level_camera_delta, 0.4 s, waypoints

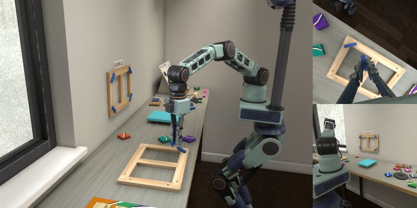R 91 450 1005, 1 100 -1, 55 -1 -84, 13. Base. Camera 1362, 0 28 96, 100 -1 0

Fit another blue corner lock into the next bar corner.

R500500499500500500494 B486566499
